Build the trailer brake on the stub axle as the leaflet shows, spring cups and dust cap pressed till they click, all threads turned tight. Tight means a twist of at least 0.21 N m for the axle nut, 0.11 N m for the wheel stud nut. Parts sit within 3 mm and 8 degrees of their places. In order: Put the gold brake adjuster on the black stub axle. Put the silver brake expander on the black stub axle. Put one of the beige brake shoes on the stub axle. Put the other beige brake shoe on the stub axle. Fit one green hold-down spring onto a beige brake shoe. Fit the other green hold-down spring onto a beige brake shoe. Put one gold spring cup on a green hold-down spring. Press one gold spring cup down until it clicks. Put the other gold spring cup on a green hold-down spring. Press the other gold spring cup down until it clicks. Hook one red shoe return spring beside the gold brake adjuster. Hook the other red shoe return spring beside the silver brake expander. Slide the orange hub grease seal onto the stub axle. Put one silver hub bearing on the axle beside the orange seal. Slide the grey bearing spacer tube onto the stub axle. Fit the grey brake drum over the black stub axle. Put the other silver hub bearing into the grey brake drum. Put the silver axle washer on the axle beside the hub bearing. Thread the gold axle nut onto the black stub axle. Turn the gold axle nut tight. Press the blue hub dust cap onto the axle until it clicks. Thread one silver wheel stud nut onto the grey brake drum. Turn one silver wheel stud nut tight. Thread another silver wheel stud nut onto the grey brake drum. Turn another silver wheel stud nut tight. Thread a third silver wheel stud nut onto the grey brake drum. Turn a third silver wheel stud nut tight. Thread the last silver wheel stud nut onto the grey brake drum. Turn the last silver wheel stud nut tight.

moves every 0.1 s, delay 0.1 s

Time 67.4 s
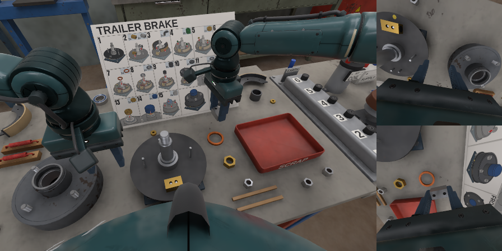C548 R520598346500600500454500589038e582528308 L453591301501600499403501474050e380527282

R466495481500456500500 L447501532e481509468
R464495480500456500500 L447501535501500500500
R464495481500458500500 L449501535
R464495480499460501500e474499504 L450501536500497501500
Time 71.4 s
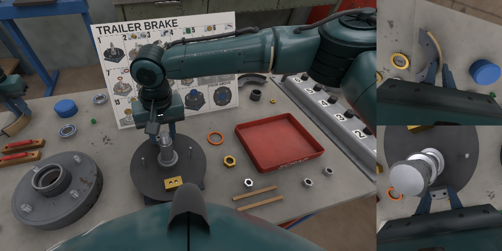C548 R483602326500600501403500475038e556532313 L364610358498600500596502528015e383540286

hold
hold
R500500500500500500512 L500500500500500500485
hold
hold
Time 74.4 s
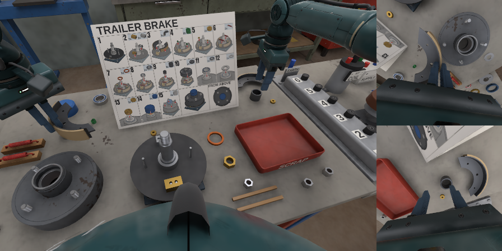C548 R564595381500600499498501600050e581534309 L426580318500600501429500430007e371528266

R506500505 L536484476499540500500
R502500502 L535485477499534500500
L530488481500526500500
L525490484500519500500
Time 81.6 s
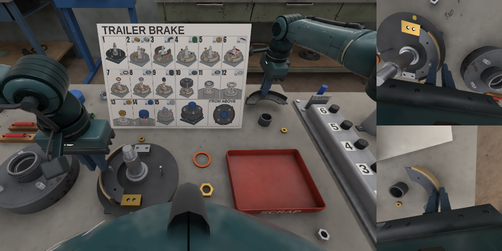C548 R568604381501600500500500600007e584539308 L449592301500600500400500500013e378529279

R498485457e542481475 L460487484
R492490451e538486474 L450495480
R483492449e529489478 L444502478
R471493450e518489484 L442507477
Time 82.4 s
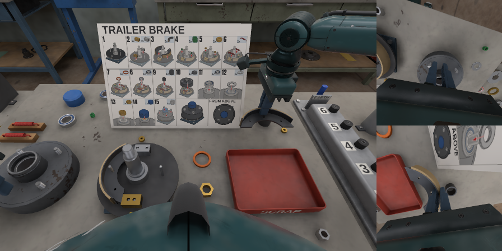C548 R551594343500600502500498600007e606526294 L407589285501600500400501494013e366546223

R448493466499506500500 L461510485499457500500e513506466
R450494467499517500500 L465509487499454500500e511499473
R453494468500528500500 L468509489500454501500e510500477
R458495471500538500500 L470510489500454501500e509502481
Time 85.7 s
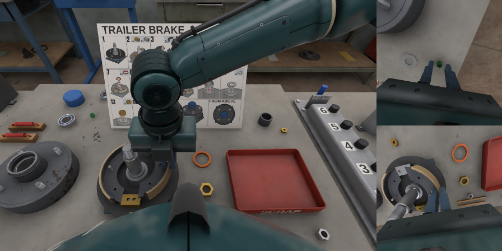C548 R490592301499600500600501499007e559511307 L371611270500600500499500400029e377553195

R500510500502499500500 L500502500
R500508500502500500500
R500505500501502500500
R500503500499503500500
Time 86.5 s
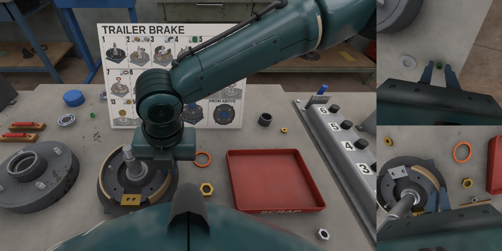C548 R490598301499600500600501498007e558514309 L371613270500600500499500400029e377552195

R500500500
hold
hold
R500500500500500500510 L500500500500500500482
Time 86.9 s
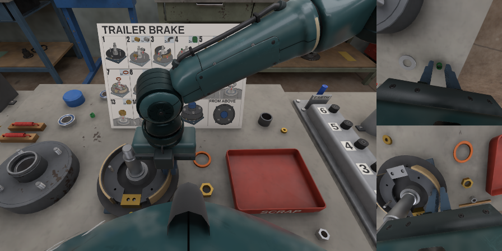C548 R490599301499600500600501499007e558514309 L371613270500600500499500400029e377552195

R500500500500500500506
hold
hold
R499498500 L500498500e501504500
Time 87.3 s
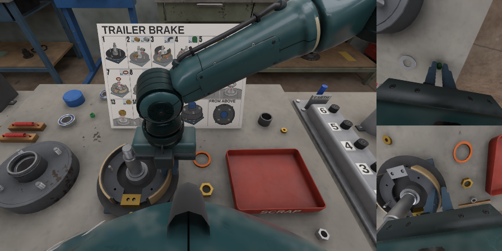C548 R490598301499600500600501499012e558514309 L371613270500600500499500400015e377552195

R500493500 L500492500
R503486501500499500500 L505485503
R511480503500497500500e515488495 L514477507
R524480507500492500500e527488493 L526472513
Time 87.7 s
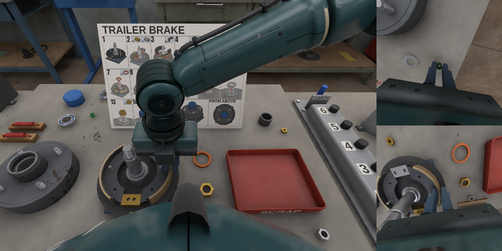C548 R491594301499600500600501500013e560513308 L373608271500600500499500400015e378553195

R538483511500486500500 L539471519
R549487514500481500500 L548473524499500500500e481495537
R556492516500477499500 L552476526e479492547
R559496517500473499500 L554479527e480485556
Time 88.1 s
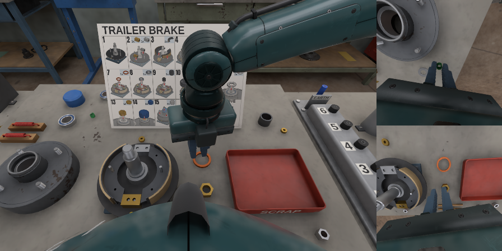C548 R509587306499600500597501524013e577510304 L391596280500600500499500400015e372551205

R559498517499472499500 L554481527500500500500e483480562
R558500517499472499500 L553482527
R558500517500473499500 L554482528
R554500515500477500500 L555482528
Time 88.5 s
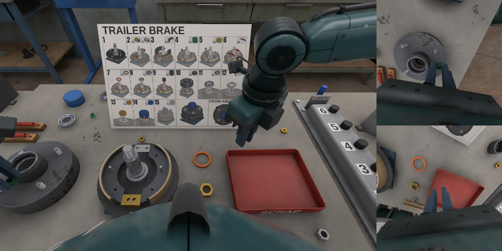C548 R535587313499600500579501561013e602515293 L414587292499600500499500400015e364542233

R548500513500481500500e530511472 L555481527
R540500511500486499500e522507477 L556481525500500499500
R531499509500490499500e516506482 L557481522
R523500507500494500500e511505487 L559481517
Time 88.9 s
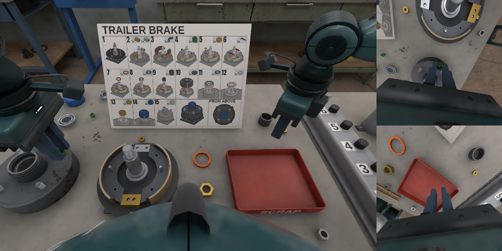C548 R554586318500600500561501579013e616520281 L439579303499600499499499400015e371528265

R515500505 L560480511
R508500502 L559481504
L555485496
L548493491e541482526
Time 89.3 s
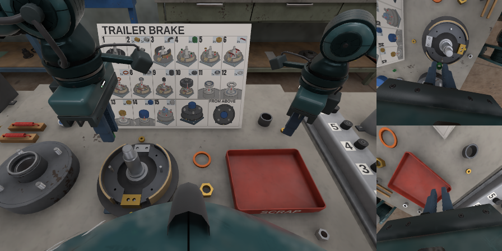C548 R560587320499600500558501582013e620522277 L465571306499600500499500400015e390516289

L540504491e536488521
L530518493e528499518
L522532495
R500500500 L514537496
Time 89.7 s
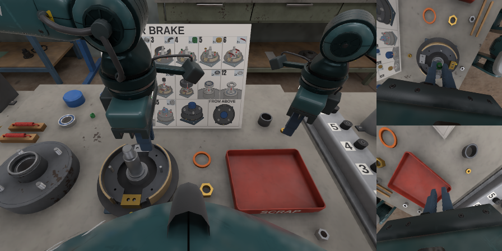C548 R560587320500600500558500582013e620522277 L482575302500600500499500400015e406511299

L507533498
L502526499500500500500
L500517500
L500509500
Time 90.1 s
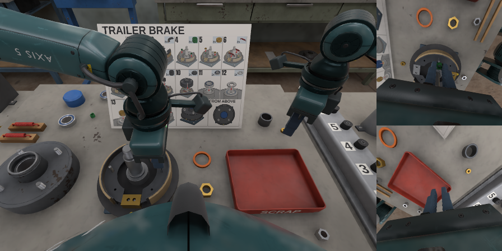C548 R560586320500600500558500582013e620522277 L484588301500600500499500400015e411518304

hold
hold
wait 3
L500501500
L500503500501500500500
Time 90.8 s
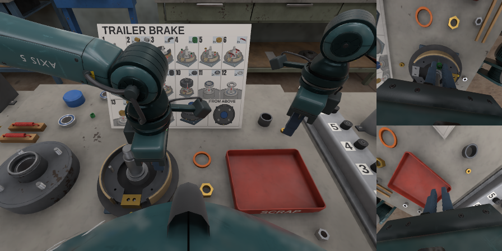C548 R560586320500600500558500582013e620522277 L484590302500600500499500400015e411519304

L500505500
L500505500
L500507500
L500509500
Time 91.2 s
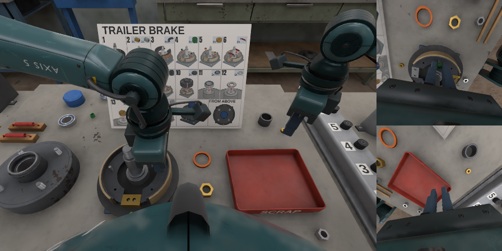C548 R560586320500600500558500582013e620522277 L484592302500600501499501400015e411520305

L500510500
L500510500
L500508500
L500505500
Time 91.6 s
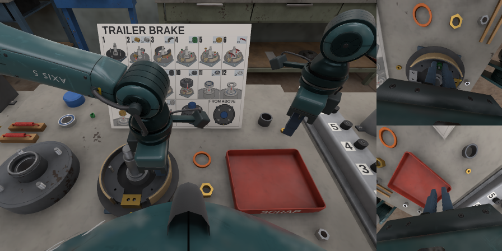C548 R560586320500600500558500582013e620522277 L484596302500600501499501400015e412522306

L500503500
hold
hold
L500501500500500500510
L500501500500500500506
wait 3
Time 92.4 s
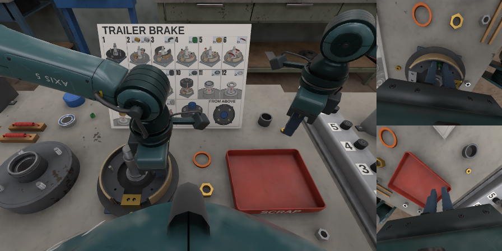C548 R560586320500600500558500582013e620522277 L484597302500600501499501400015e412523306

hold
hold
hold
L500497500
L500491500
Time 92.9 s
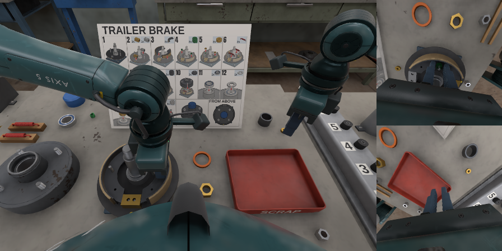C548 R560586320500600500558500582013e620522277 L484597302500600501499501400021e412523306

L499481501500499500500e497487495
L498471501500496500500e495482492
L496464505500493500500e491482490
L492463510499492500500e488485489
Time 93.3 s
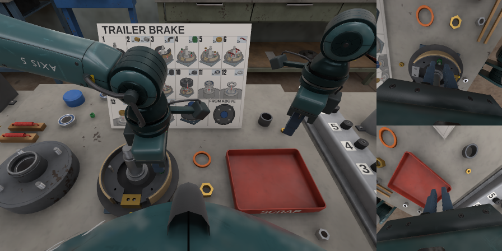C548 R560586320500600500558500582013e620522277 L484589302500600501502501400021e411518304

L486471516499491500500e485489488
L481484521500490500500
L478498526500491500500
L475510529500491500500
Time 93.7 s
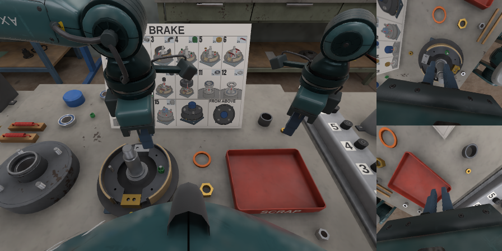C548 R560586320499600500558500582013e620522277 L478577309500600500516500401021e404513299

L477517526500492500500
L483519520500494500500
L490517512500496501500
L496513505
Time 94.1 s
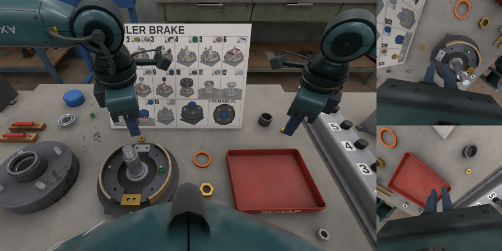C548 R560586320500600500558500582013e620522277 L469583320500600500527500404021e398519296

L500507502
L500503500
hold
hold
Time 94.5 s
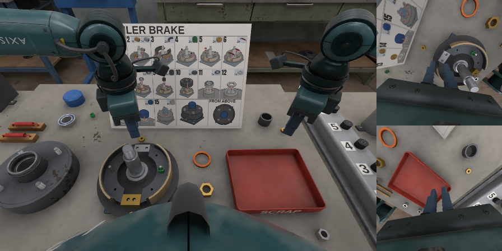C548 R560586320500600500558500582013e620522277 L467587321499600500529500404021e397521297

hold
B499502500
B498506500
B496512500
B493518500
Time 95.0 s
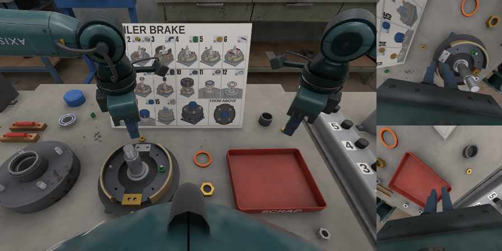C548 R560586320499600500558501582013e620522277 L467587321499600500529500404021e397521297

B491523500
B490528500
L500500500 B489531500
B487533500
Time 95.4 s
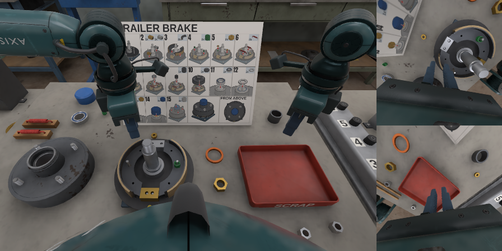C548 R560586320499600500558501582013e618522276 L467587321499600500529500404021e395521296

B487534500
B487534500
B488532500
B489530500
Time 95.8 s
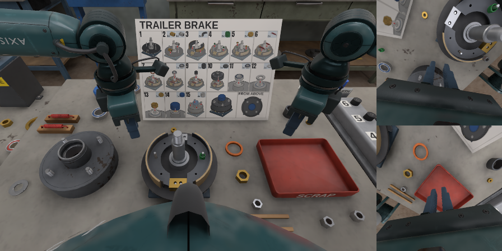C548 R560586320500600500558500582013e620522277 L467587321499600500529500404021e398521297

B490527500
B492522500
B494516500
B497510500
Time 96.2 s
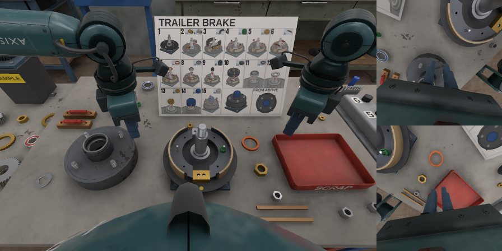C548 R560586320500600500558500582013e620522277 L468587321500600500529500404021e398521297

hold
hold
hold
hold
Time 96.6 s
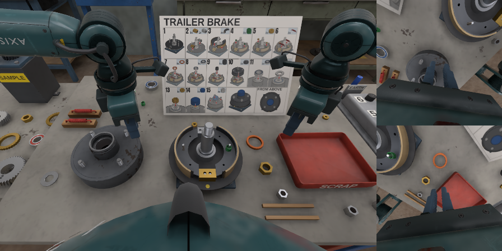C548 R560586320500600500558500582013e620522277 L467587321500600500529500404021e398521297

hold
R504501503500500500520 L499501504500500500508
R509503506500501500500 L499503510500499500500
R517505511500504500500 L497506519500496500500
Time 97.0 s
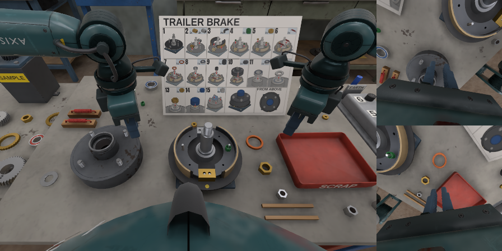C548 R561587321500600500558500582018e620523276 L467587322499600500529500404028e398521297

R525507516500508500500 L496508529500492500500
R533510522500514500500 L494511539500486500500
R540513527500519500500 L493514547500481500500
R544514530500523500500e502505498 L492515553500477500500
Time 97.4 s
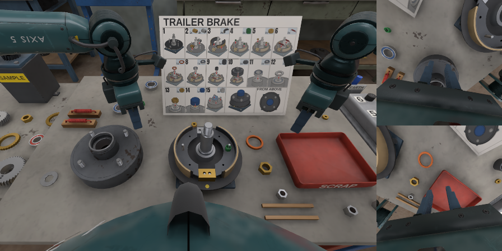C548 R571589328499600500568501574033e622525274 L465590334499600499541500409029e400524300

R545514531500526499500 L492516553501475500500
R547513532501528499500 L492516552501474500500
R546514531501528499500 L493515550501476499500e526510514
R543514529500525500500 L494514543501482499500
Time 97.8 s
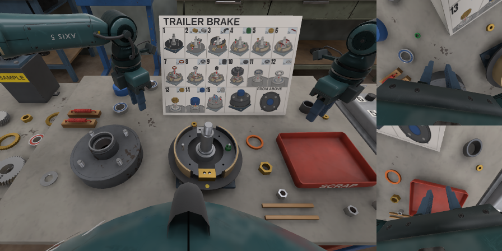C548 R592595341500600500591500542033e623528275 L462597357499600499571500430029e409529306

R540514528500523500500 L495513536501487500500
R534513525501518499500 L496512527500491500500
R529511521501513499500e489505516 L497510520501494500500
R522510516500509500500e489504514 L499508511
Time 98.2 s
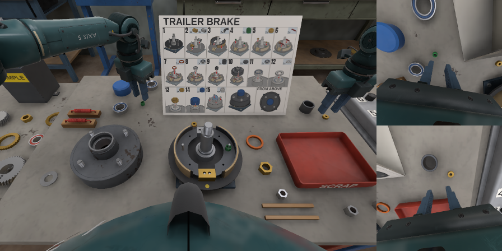C548 R610602353500600500600500509033e619531281 L459603373500600499585499447029e420534311

R516509512500505500500 L500507504
R509509507 L500504501500500500500
R503507503501501500500
R501503501
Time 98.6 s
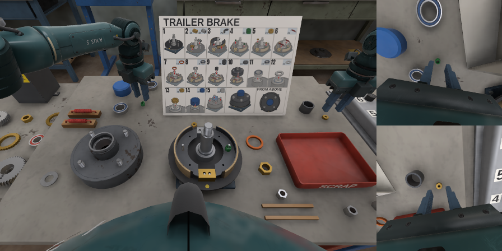C548 R618606359500600499600500500033e615534286 L459606376500600500586500449029e423537311

hold
R500500500
hold
hold
L498504501
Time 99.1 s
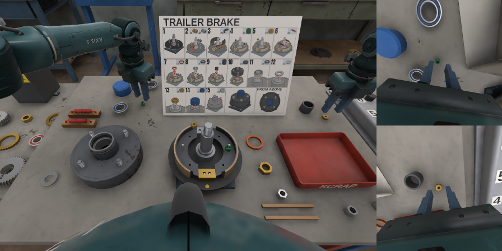C548 R618607359500600500600500499033e615535286 L459606376500600500586500449029e423537312

L497508501
L497513501
L498515500
L499513500
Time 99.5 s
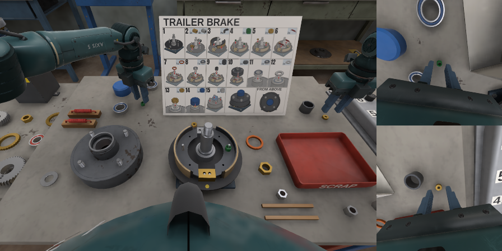C548 R618607359500600500600500499033e615535286 L457610377500600500586500449029e423539312

L500508500
L500504500
hold
hold
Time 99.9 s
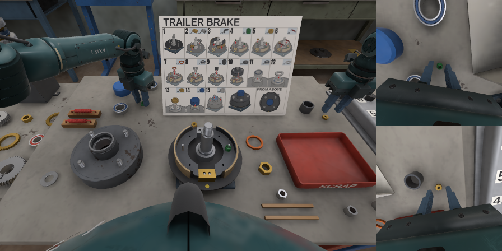C548 R618607359500600500600500499033e615535286 L457613376500600500586500449029e424541312

hold
L500500500500500500482
hold
hold
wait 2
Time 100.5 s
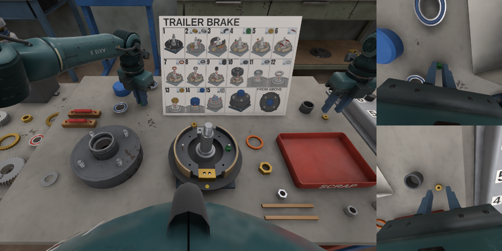C548 R618607359500600500600500499033e615535286 L457613377500600500586500449015e424541312

hold
L500496500
L500491500
L501483497
L503474492
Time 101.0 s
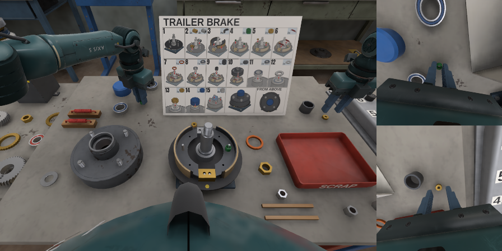C548 R618607359500600500600500499033e615535286 L457611376500600500586500449015e423540312

L507472484
L512479473
L519485463
L526487454
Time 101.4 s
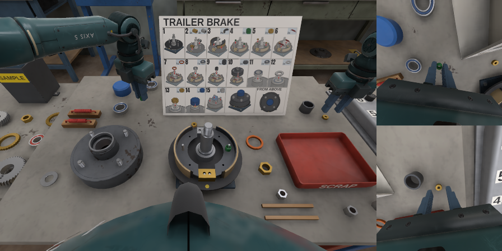C548 R618607359500600500600500499033e615535286 L463600365500600500586500449015e415531308

L532487449499500501500
L534486448
L534487450499509500500
L533488453499525500500e507487500
